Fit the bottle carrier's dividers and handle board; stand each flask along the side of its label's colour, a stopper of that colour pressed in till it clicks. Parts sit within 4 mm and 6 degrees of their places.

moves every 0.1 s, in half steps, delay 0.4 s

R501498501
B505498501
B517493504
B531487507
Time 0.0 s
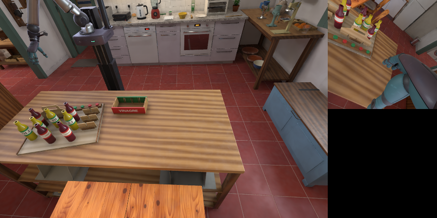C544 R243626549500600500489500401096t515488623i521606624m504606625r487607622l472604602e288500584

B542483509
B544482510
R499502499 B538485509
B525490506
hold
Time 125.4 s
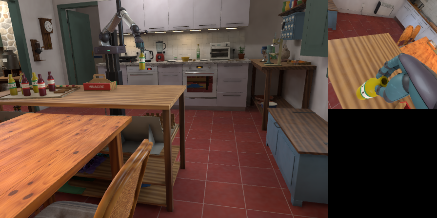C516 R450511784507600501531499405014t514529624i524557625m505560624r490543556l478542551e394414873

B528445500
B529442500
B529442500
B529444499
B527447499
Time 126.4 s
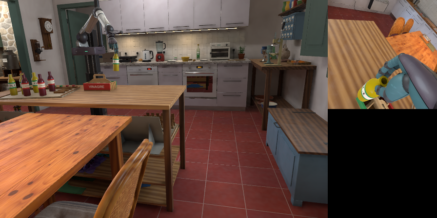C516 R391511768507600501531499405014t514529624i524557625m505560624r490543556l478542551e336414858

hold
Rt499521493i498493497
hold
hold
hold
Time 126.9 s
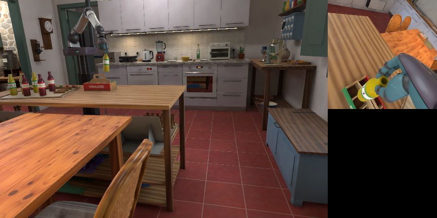C516 R372511764507600501531499405014t514529624i524557625m505560624r490543556l478542551e318414854

hold
hold
hold
R498494503
R498484503
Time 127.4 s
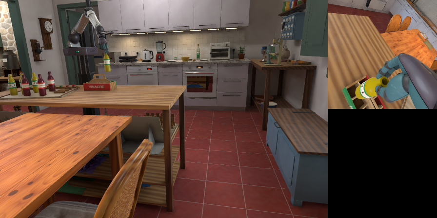C516 R373511764507600501531499405014t513529624i523556625m505560624r490543556l478542551e318414854

R497476505
R499472509
R504474515
R510486521499500497500
R513500528502500494500
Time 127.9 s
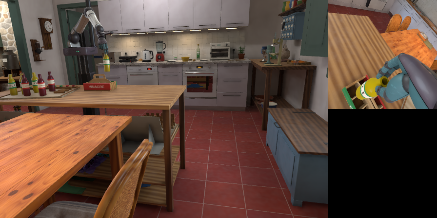C516 R373511764507600501531499405014t513529624i523556625m505560624r490543556l478542551e318414854

R514518526503502492500
R515532520502502489500
R514550507502500489500t502521493
R512562496501500491500
R507570483
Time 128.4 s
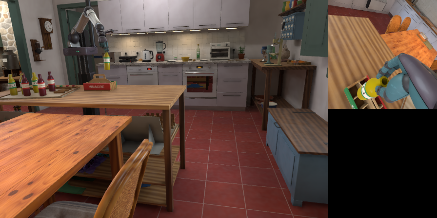C516 R374508766508600501531498405014t513529624i523556625m505560624r490543556l478542551e317412856

R503570473
R500564476
R498556482
R498542492
R498530496
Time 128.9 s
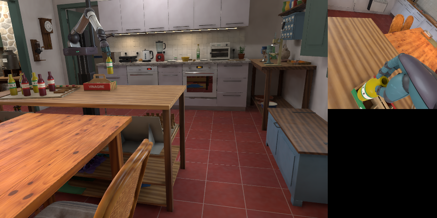C516 R378519767514599503530498405014t513529624i523556625m505560624r490543556l478542551e319417852

R499516502
hold
hold
hold
hold
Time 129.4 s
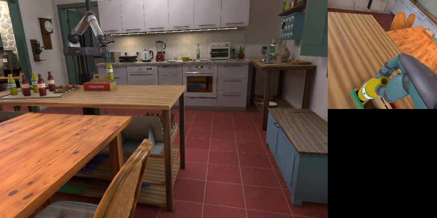C516 R378531763514599503530498405014t513529624i523556625m505560624r490543556l478542551e322425846

hold
hold
R499494502
hold
hold
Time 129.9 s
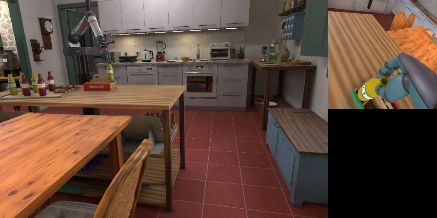C516 R378532763515599502530498405014t513529624i523556625m505560624r490543556l478542551e323425846

hold
R497496501
R496496499
R495496497
R495496497
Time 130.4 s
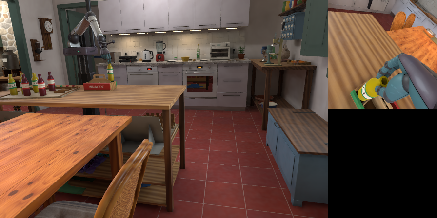C516 R378532763515599502530498405014t513529624i523556625m505560624r490543556l478542551e323425846

R495496497
R497498498
R497500501
R499502502
R498502503
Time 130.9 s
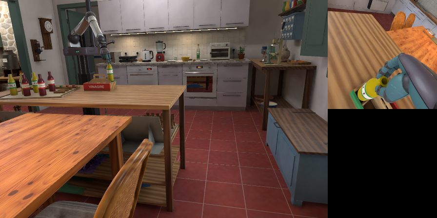C516 R378532762515599502530498405014t513529624i523556625m505560624r490543556l478542551e322426845

R498504503
R498508503
R498510503
R498510503
R498510503
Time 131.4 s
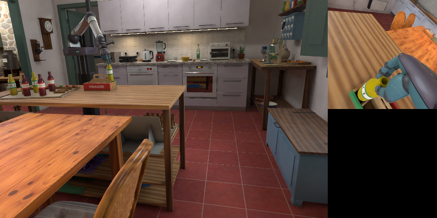C516 R378533762515599502530498405014t513529624i523556625m505560624r490543556l478542551e322426844

R498510503
R499510502
R499508502
R499510502
R498510503
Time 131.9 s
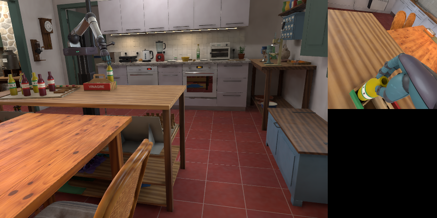C516 R378536762515599502530498405014t513529624i523556625m505560624r490543556l478542551e323428844

R498510503
R498510503
R498510503t502522493i499494498m501487494
R498510503
R498508503
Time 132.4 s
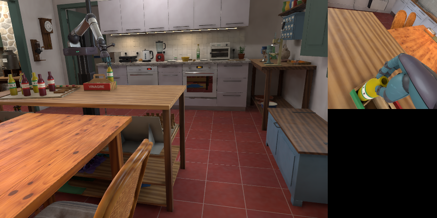C516 R378539762515599502530498405014t513529624i523556625m505560624r490543556l478542551e324430843

R498508503
R499508502
R499510502
R499510502
R498510503
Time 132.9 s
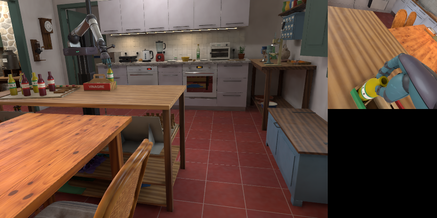C516 R378542762515599503530498405015t513529624i523556625m507560624r490543556l478542551e325432842

R498510503
R496510502t503522493
R496510502
R498510503
R498510503
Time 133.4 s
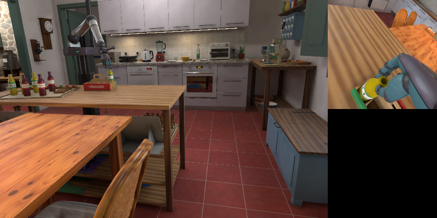C516 R378545762515599502530498405015t513529624i523556625m507560624r490543556l478542551e325434841

R499506502
hold
hold
R498496503
hold
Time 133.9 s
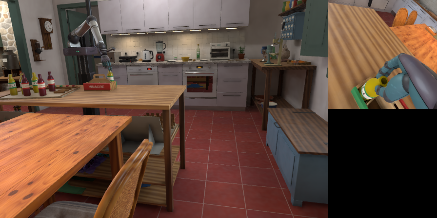C516 R378548762515599503530498405015t514529624i523557625m507560624r490543556l478542551e326436841

hold
R498498503t501511497i500497499m499493497
R499500502t500501500i500499500m500499500
Rt500498500i500502500m500502500
Rt500496500i500504500m500504500
Rt500492500i500514500m500510500r500499502l500499501
R496498502i500514500r500498506l501497503
R496484502t501496500i500510500r500499504l500499504
